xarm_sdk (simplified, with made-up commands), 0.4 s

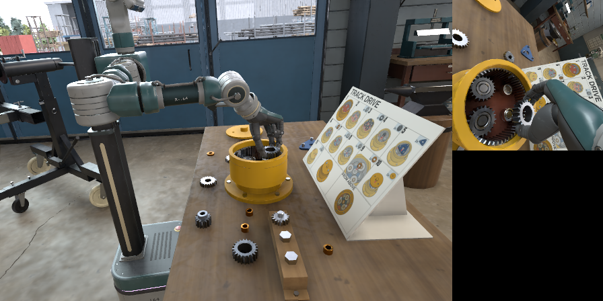R 494 -457 134, 20 -21 -96, 73 68 0, 45, tips 15 16 125, 24 75 126, 6 76 125, -10 43 56, -22 42 51. Base. Camera 293 -1157 453, 10 91 -40, 99 -13 -6
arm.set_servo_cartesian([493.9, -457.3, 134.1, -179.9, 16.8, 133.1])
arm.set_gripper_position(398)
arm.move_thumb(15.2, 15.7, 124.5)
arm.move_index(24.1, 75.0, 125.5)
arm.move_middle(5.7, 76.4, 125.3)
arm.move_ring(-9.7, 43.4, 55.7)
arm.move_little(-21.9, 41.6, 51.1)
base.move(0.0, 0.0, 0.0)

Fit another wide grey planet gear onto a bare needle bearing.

arm.set_servo_cartesian([493.3, -456.8, 105.8, -180.2, 16.7, 133.2])
arm.set_gripper_position(261)
arm.move_thumb(18.4, 59.8, 108.5)
arm.move_index(21.2, 49.3, 118.0)
arm.move_middle(5.9, 53.3, 117.7)
arm.move_ring(-9.8, 43.7, 55.5)
arm.move_little(-21.5, 41.6, 51.1)
base.move(0.0, -0.1, 0.0)
